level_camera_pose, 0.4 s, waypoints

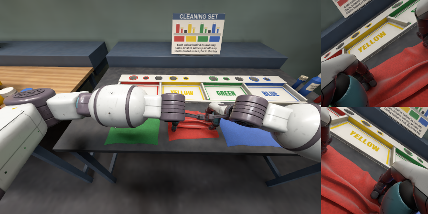R 256 482 356, 0 100 1, 7 -1 100, 31, tips 21 33 153, 30 86 154, 5 84 154. L 68 482 365, 1 100 1, -7 1 -100, 67, tips 22 -14 153, 29 -102 155, 6 -102 154. Base. Head 0 46. Camera 502, 0 72 70, 100 0 0
R564620339500600501507499600031t500500500i500500500m500500500 L517620341501600501493501400067t500500500i500500500m500500500 B500500500 E500500

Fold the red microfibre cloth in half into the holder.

R564622339500600501507499600000t503528491i500479495m501489496 L517622341500600500493500400049t500485499i500509499m500505500
